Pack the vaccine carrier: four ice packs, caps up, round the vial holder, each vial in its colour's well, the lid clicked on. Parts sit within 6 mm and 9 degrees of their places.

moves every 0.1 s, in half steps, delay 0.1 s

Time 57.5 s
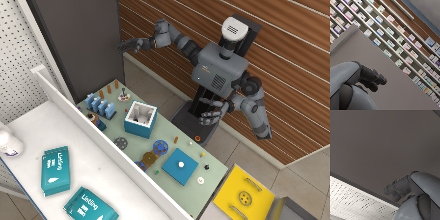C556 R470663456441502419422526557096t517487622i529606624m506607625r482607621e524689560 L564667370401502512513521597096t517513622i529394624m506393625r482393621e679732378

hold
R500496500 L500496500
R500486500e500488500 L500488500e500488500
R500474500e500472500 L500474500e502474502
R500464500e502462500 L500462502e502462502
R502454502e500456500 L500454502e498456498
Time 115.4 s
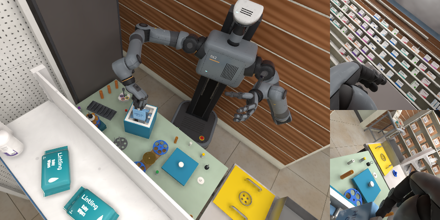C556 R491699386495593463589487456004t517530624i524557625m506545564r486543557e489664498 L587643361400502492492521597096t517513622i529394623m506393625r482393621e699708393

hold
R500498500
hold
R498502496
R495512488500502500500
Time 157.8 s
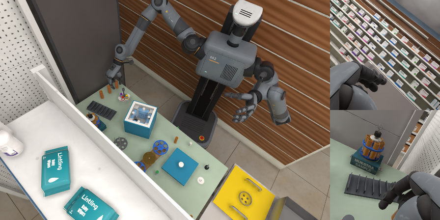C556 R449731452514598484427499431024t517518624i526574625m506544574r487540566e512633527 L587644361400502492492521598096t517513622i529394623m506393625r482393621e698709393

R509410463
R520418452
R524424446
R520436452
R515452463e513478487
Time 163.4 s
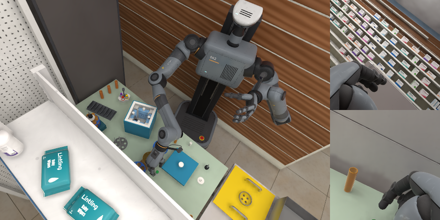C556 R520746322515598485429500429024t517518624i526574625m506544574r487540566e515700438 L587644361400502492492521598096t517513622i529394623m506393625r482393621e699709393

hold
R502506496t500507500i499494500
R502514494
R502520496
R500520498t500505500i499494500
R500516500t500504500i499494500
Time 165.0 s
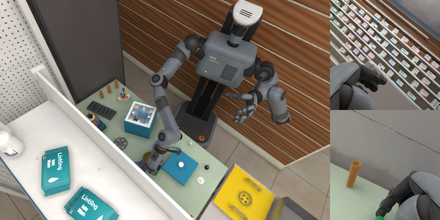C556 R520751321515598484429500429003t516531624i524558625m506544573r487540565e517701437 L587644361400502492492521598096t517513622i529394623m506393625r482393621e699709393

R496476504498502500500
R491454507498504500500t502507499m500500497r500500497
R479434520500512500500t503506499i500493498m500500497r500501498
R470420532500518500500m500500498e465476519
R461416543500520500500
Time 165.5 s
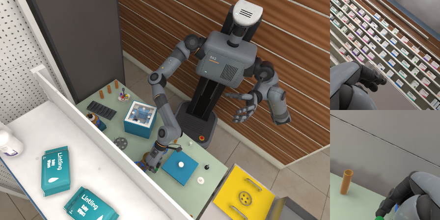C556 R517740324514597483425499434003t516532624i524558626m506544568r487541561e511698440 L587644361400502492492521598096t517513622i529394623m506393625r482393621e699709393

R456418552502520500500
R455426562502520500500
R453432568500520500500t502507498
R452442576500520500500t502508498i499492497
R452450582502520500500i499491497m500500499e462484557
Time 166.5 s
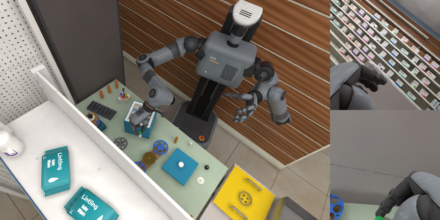C556 R491711364506597478406499466002t516532624i524557626m506544567r487542559e493692471 L587644361400502492492521598096t517513622i529394623m506393625r482393621e699709393

R456492598502520500500e487484583
R456494598502520500500e491478587
R456498598502520500500e497480589
R455502596502520500500e503482588
R455504596502520500500
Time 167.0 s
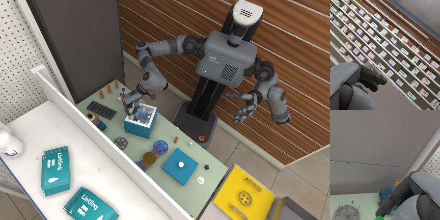C556 R480709387503597478402499483002t516532624i524557626m506544566r487542559e492688490 L587644361400502492492521598096t517513622i529394623m506393625r482393621e699709393

R457506596500520500500
R458508598500520500500
R458512598502522500500
R457516596502522500500
R455520596502520500500
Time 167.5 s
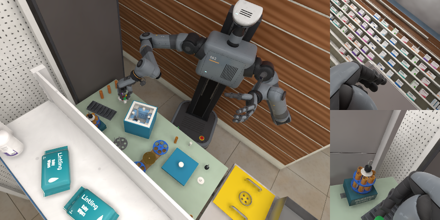C556 R467711416498597477400499504002t516532624i524557626m506544566r487542559e499689517 L587644361400502492492521598096t517513622i529394623m506393625r482393621e699709393

R457522596502520500500
R457524596500520500500
R457526596500520500500e549518556
R462528597502522500500e548512552
R467532595502522502500e550514546
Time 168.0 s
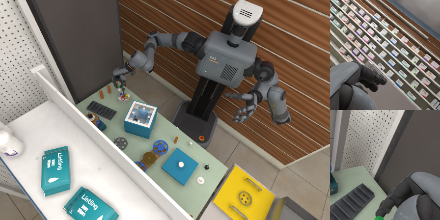C556 R456716440495597478402500520002t516532624i524557626m506544566r487542559e510694530 L587644361400502492492521598096t517513622i529394623m506393625r482393621e699709393

R479544588500520502500e553516542
R496556577500520500500e555516538
R524566546500520500500t503507498i499492497
R549570514502520500500i500493497 L500500500
R561564487502520500500t503506499m500500501
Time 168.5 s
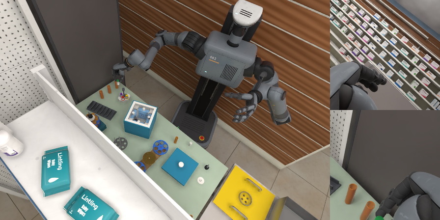C556 R455732461490597480409499541003t516532624i524557626m506544566r487542559e525700541 L587644361400502492492521597096t517513622i529394623m506393625r482393621e699709393

R558556473500520500500i499494498r500499501
R536544471500514500500m500500502e488518479
R512534479500508500500t501507498e484510481
R501520490
hold
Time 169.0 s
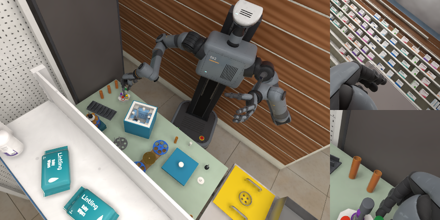C556 R465744456487597482415499552003t517531624i524558626m506544568r487541560e524704536 L587644361400502492492521598096t517513622i529394623m506393625r482393621e699709393

hold
hold
R498502498
R496504496
R494506494
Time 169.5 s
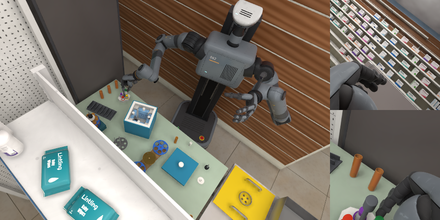C556 R464745455488597481415499552003t517532624i524558626m506544568r487541560e523704536 L587644361400502492492521598096t517513622i529394623m506393625r482393621e698709393

R496508496
R498510500
R500512502
R500512500
R500510500
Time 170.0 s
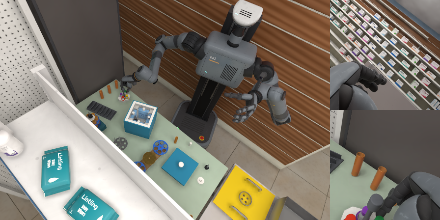C556 R464747455488597482415499552003t517532624i524558626m506544568r487541560e523705535 L587644361400502492492521598096t517513622i529394623m506393625r482393621e698709393

R500510500
R500512500
R500512500
R500510500
hold
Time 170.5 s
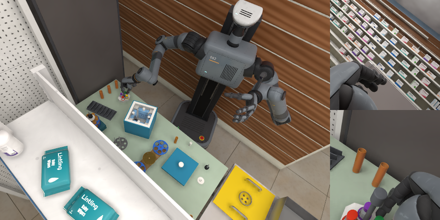C556 R464750455488597482415499552003t517532624i524558626m506544568r487541560e524706535 L587644361400502492492521598096t517513622i529394623m506393625r482393621e698709393

hold
Rt501504499i499495498r500500501
R500502500t501501500i500498500r500500501
Rt500499500i500501500r500500499
Rt500499500i500501500r500500499
Rt500498500i500502500
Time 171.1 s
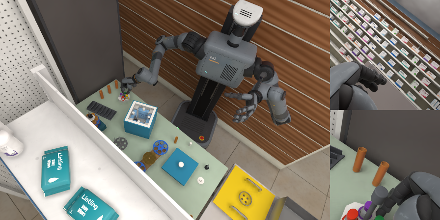C556 R464751455488597481415499552005t517530624i525559626m506544568r487541560e524706535 L587644361400502492492521598096t517513622i529394623m506393625r482393621e698709393

Rt500497500i500503500
Rt500494500i501507500m500500501r500500501
Rt500495500i501507499m500500504r500499504
Rt500499500i500504499m500500505r500499505
Rr500499505
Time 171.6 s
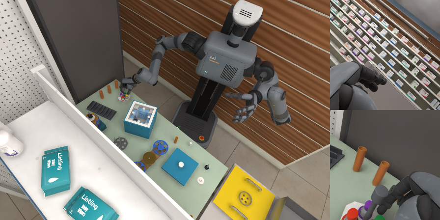C556 R464751455488597481415499552014t517525624i525566625m506544572r487540563e524706535 L587644361400502492492521598096t517513622i529394623m506393625r482393621e698709393

Rm500500503r500500503
hold
hold
R502480506t500495500i500505500
R503462510500498500500t500491500i501509500e501484512
R501466508500488500500e501478518
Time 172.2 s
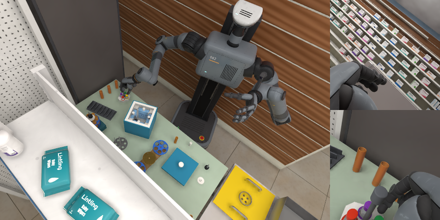C556 R464749455488597481415499552013t517526624i525567625m506544574r487540566e524706536 L587644361400502492492521598096t517513622i529394623m506393625r482393621e698709393

R494480502502476500500e504476522
R492488499502468500500e506472524
R492490495500464498500
R491492493500462500500
R493492493502462500500
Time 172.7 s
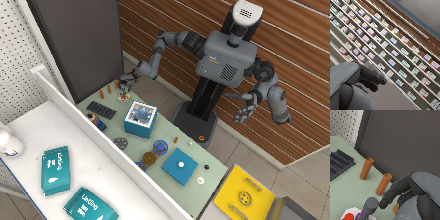C556 R462743455493598479404499528025t517518624i526575625m506544574r487540566e526697542 L587644361400502492492521598096t517513622i529394623m506393625r482393621e699709393

R493492493502462500500
R493492493500462500500e503470518
R493492493500464500500e501470516
R495492492500464500500e499472512
R495492490500462500500
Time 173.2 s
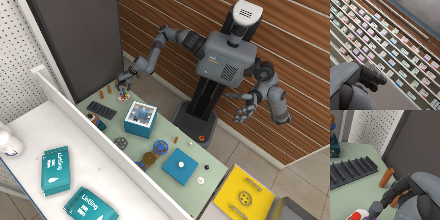C556 R461741453501598480400499493025t517518624i526575625m506544574r487540566e526690547 L587644361400502492492521598096t517513622i529394623m506393625r482393621e698709393

R495492490500462500500
R495490490500462500500e500492502
R495490492502462502500e502502500
R495490492502464502500e500506498
R497490492500464500500e496502496
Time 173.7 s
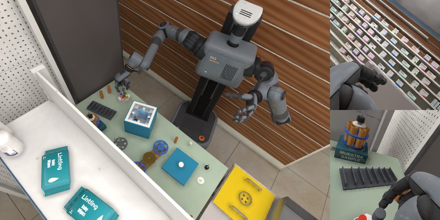C556 R460739451507598482408499461025t517518624i526575625m506544574r487540566e526687547 L587644361400502492492521598096t517513622i529394623m506393625r482393621e699709393

R497488492500462500500e496506494
R498488494502462500500e492500495
R498490494502462500500
R498488494500462502500
R498488496500462502500
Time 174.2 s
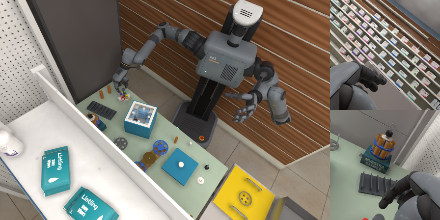C556 R459736449512598486430499429025t517518624i526575625m506544574r487540566e522685546 L587644361400502492492521598096t517513622i529394623m506393625r482393621e699709393

R500488496500462500500
R500488496500462500500
R498488496500462502500
R500488496502462502500
R500488496502462500500
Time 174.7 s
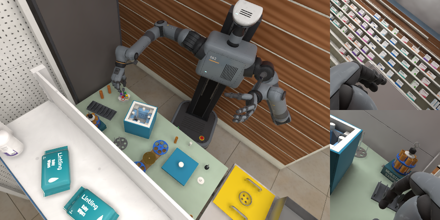C556 R459733448515598490457498410025t517518624i526575625m506544574r487540566e518683543 L587644361400502492492521598096t517513622i529394623m506393625r482393621e699709393

R500488498500462500500
R500488498500462500500
R500488498500462502500
R502488498500462502500
R502488498500462500500
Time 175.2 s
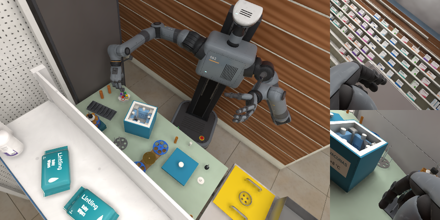C556 R459730447516599496491498400025t517518624i526575625m506544574r487540566e512683537 L587644361400502492492521598096t517513622i529394623m506393625r482393621e699709393

R500488498500462500500
R500488498500464500500e474484474
R502488498500464502500e474486472
R504494498500462502500e476488472
R504500500500464500500
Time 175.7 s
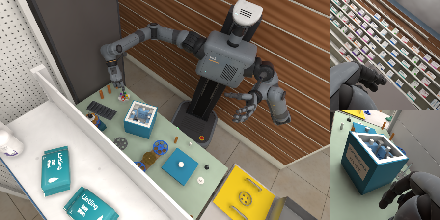C556 R459726447515599502531497405025t517518624i526575625m506544574r487540566e504680529 L587644361400502492492521598096t517513622i529394623m506393625r482393621e699709393

R502512500502472500500
R500520500500482500500
R500516500500492500500
hold
hold
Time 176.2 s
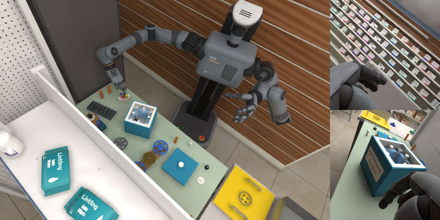C556 R460730447514599505548498412025t517518624i526575625m506544574r487540566e501680525 L587644361400502492492521598096t517513622i529394623m506393625r482393621e698709393

hold
R504510498t500507500i500495500
R508520495
R506528498t500507500
R502530500t500506500i500495500
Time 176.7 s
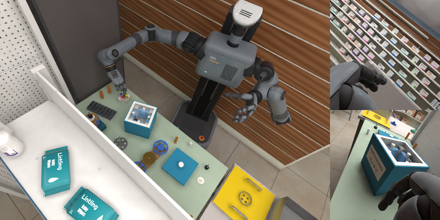C556 R461732446514599505548498412018t517523624i526571625m506544574r487540566e501681525 L587644361400502492492521598096t517513622i529394623m506393625r482393621e698709393

R498522500t500505500i500495500
R500512500t500505500
R500504500t500505500i500495500
Rt500500499i500495500
Ri499495500
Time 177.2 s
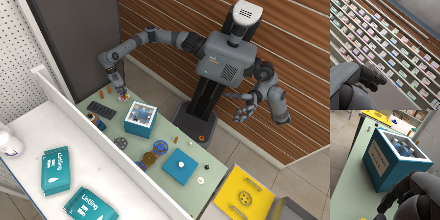C556 R461737446514599505548498412007t517530624i525564625m506544574r487540566e502683524 L587644361400502492492521598096t517513622i529394623m506393625r482393621e698709393

Rt500498500i499495500
Ri499495500
Ri499495500
Ri499494500
Rt501504499i500498499
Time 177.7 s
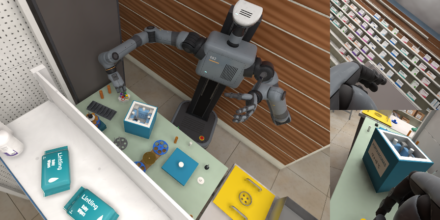C556 R461737446514599505548498412007t517527624i524558625m506544574r487540566e502683524 L587644361400502492492521598096t517513622i529394623m506393625r482393621e698709393

Rt501508498i500495497m500500499r500500499
Rt501510498i500494497m500500497r500500497
Ri500493497
Rt501505499i500495499m500500497r500500497
Rt501503500m500500497r500500497
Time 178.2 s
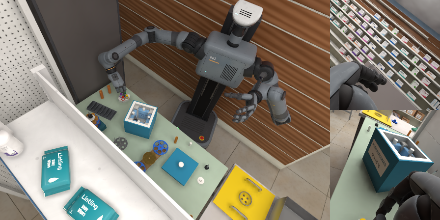C556 R461737446514599505548498412004t516530624i524558625m506544572r487540563e502683524 L587644361400502492492521598096t517513622i529394623m506393625r482393621e698709393

Rt501503499m500500497
Rr500501498
Rt501504499
R500492500e500490500 L500492500e500492500
R500476500e500474500 L500476500e500476500
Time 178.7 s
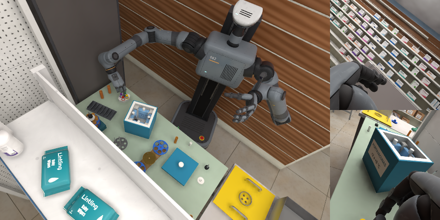C556 R461736446514599505548498412005t516529624i524557625m506544569r487541560e502682524 L587644361400502492492521598096t517513622i529394623m506393625r482393621e698709393

R500460500e500462500 L500462500e500462500
R502448500e500456502 L502452502e498454496
R502446500e500456502 L502448502e497454492
R500454500e500458500 L500454500e498456496
R500456500t502506499e500458500 L500456498e500456498
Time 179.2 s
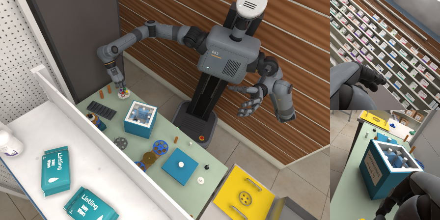C556 R461723446514599505548498412005t516529624i524557625m506544569r487541560e502671525 L587631361400502492492521598096t517513622i529394623m506393625r482393621e698697391

R500460500t502507499i500495498m500500499e500458500 L500460500e502460502
R500460500t502508499i500493498m500500498r500500499e500458500 L502460502e500460502
R500460500r500501499e500460500 L502462500e500462502
R500462500t501508498i499492497m500500498r500501498e500462500 L500466500e502464504
R500474500m500500498r500501498e500468500 L500476500e505470512
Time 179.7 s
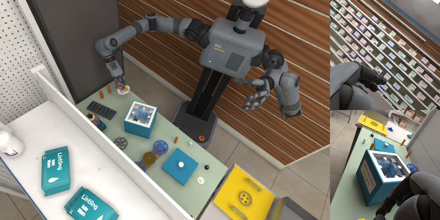C556 R461714446514599505548498412004t516530624i524557625m506544567r487542559e502662525 L587621361400502492492521598096t517513622i529394623m506393625r482393621e698688392

Rt502508498
hold
hold
hold
hold
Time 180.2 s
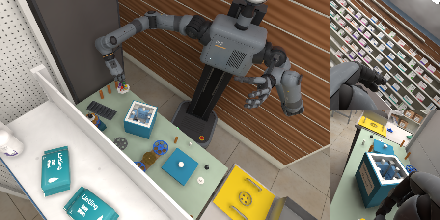C556 R461712446514599505548498412004t516530624i524557625m506544565r487542558e502658524 L587619361400502492492521598096t517513622i529394623m506393625r482393621e699684393

R502478500500512500500
R502458496500524500500
R507448487500532500500
R512450479500536500500
R518458471500536500500e514484525
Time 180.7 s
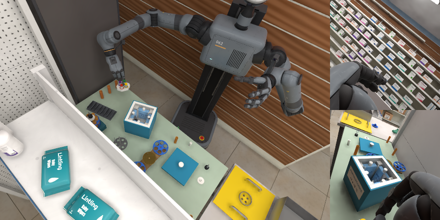C556 R461703444515599503530498405004t516530624i524557625m506544565r487542558e504656528 L587619361400502492492521598096t517513622i529394623m506393625r482393621e699684393

R523468464500536500500
R527476458500536502500
R531482455498536502500
R533486455498536500500
R531490455500536500500
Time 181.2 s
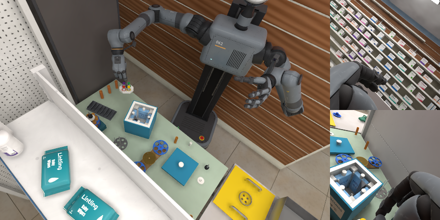C556 R468696433514599497496498400004t516530624i524557625m506544565r487542558e507653534 L587619361400502492492521598096t517513622i529394623m506393625r482393621e698684393

R530492453500536500500e496474500
R530492453498536500500e494474496
R532492453498536500500e492474495
R533494455498536500500
R532494453498536500500
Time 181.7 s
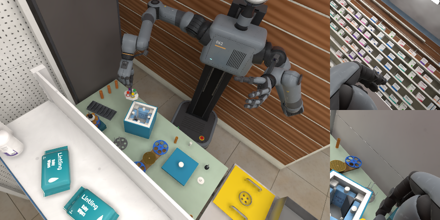C556 R476694421512599493463498407004t516530624i524557625m506544565r487542558e506647533 L587619361400502492492521598096t517513622i529394623m506393625r482393621e698684393

R530494453498536500500
R530494453500536500500
R530496453500536500500
R532498451498536500500
R532500453498536500500
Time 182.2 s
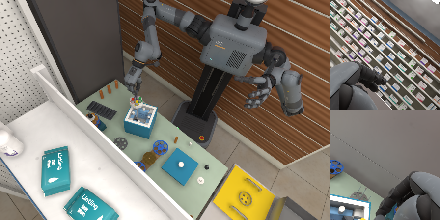C556 R485693408509599489435498424004t516530624i524557625m506544565r487542558e499639524 L587619361400502492492521598096t517513622i529394623m506393625r482393621e698684393

R529502460498534500500
R523502466498532500500
R522510476498532500500e524362400
R523522488500532498500e527408408
R522532496500528498500e518452424
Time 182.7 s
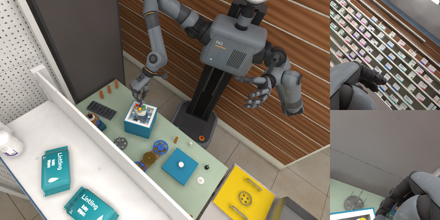C556 R493696398505599487413497450004t516530624i524557625m506544565r487542558e500605496 L587619361400502492492521598096t517513622i529394623m506393625r482393621e698684393

R510534499498520500500e510480445
R502528502498512500500
Rt503508498m500501499r500500499
R500500500
R502498500
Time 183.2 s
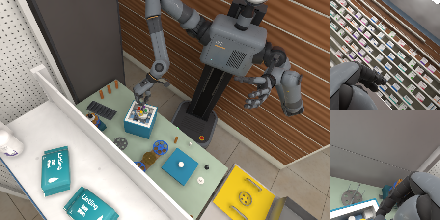C556 R494702398503599485409497460005t516530624i524557625m506545564r486542557e501602488 L587619361400502492492521598096t517513622i529394623m506393625r482393621e698684393

hold
R498500500500500498500
R494502498502498496500
R490504499502498496500
R490506499502498496500
